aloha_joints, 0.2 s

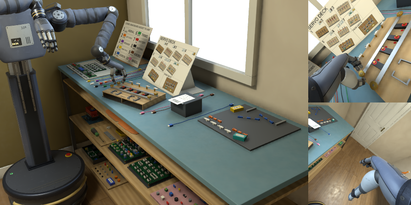R joints 113 8 -86 108 78 -96 99, 435 73 1168, 0 0 -100, 100 0 0, 96, tips 15 -12 123, 21 106 124, 4 106 125, -13 107 122, -28 104 102. L joints 43 92 -84 133 -148 86 -42, 296 467 864, 0 0 -100, -18 -98 0, 30, tips 15 -24 125, 24 -70 125, 7 -69 126, -10 -40 66, -21 -39 59. Torso joints 727. Base. Camera 2052 -331 1544, -79 47 -40, 52 85 -5
[0.752, 1.607, -1.472, 2.324, -2.580, 1.498, -0.741, 0.32, 0.015, -0.024, 0.125, 0.024, -0.070, 0.125, 0.007, -0.069, 0.126, -0.010, -0.040, 0.066, -0.021, -0.039, 0.059, 1.975, 0.136, -1.499, 1.889, 1.354, -1.681, 1.734, 1.00, 0.015, -0.012, 0.123, 0.021, 0.106, 0.124, 0.004, 0.106, 0.125, -0.013, 0.107, 0.122, -0.028, 0.104, 0.102, 0.727, 0.000, 0.000, 0.000]

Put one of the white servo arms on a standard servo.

[0.762, 1.619, -1.459, 2.339, -2.561, 1.511, -0.749, 0.31, 0.015, -0.024, 0.125, 0.024, -0.071, 0.126, 0.007, -0.069, 0.126, -0.010, -0.040, 0.066, -0.021, -0.039, 0.059, 1.975, 0.136, -1.499, 1.890, 1.354, -1.681, 1.734, 1.00, 0.015, -0.012, 0.123, 0.021, 0.106, 0.124, 0.004, 0.106, 0.125, -0.013, 0.107, 0.122, -0.028, 0.104, 0.102, 0.727, 0.000, 0.000, 0.000]
